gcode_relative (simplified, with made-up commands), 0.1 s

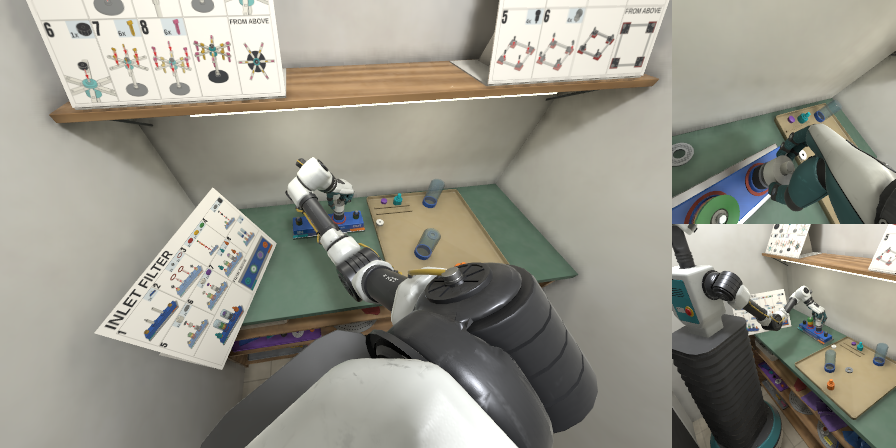R 515 -425 128, 0 0 -100, 3 -100 0, 35, tips 15 21 125, 24 70 126, 6 71 125, -10 43 56, -22 42 51. Base. Head -38 50. Camera 54 -52 720, 50 -39 -77, -62 -79 0

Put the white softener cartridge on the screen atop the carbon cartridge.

G91 G1 X0.0 Y0.0 Z0.0 A0.0 B0.0 C0.0 S40.9
M100 (thumb) 0.0 -2.5 0.2
M100 (index) 0.1 2.5 0.2
M100 (middle) 0.0 2.4 0.2
